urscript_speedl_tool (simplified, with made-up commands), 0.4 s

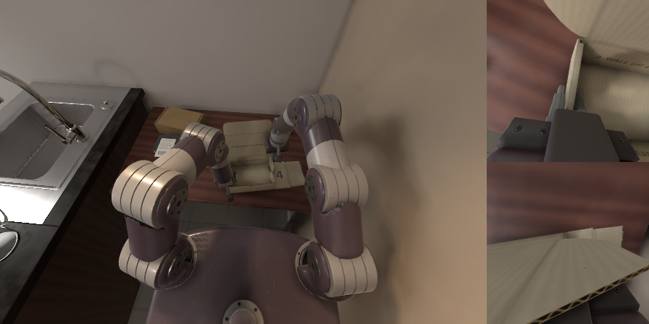R 141 743 512, -1 100 8, 99 0 13, 0. L -85 815 439, -6 88 48, 99 2 11, 15. Base. Head 3 57. Camera 1621, 0 84 54, 100 0 0

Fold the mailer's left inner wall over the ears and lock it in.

right: speedl(in_tool([-0.170, 0.114, 0.054, -0.05, -0.03, 0.37]), a=5)
right: rq_move(255)
left: speedl(in_tool([0.025, -0.133, 0.012, -0.14, -0.01, 0.16]), a=5)
left: rq_move(224)
set_base([0.001, 0.000, 0.000])
set_head([0.00, 0.00])
